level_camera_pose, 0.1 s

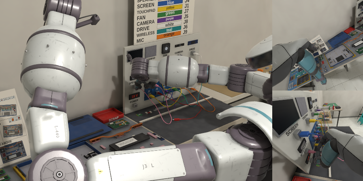R 41 730 1832, -34 80 49, 85 3 53, 5, tips 24 40 133, 26 77 135, 9 54 93. L -241 405 1097, 0 100 0, 63 0 -78, 119, tips 21 14 152, 30 -130 154, 6 -130 154. Base. Camera 887, 1 38 93, 100 -1 0
R510683708466580549585503553005t500500500i500500500m500500500 L440601524500600500563500422119t500500500i500500500m500500500 B500500500

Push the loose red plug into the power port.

R515681702465580548583503556006
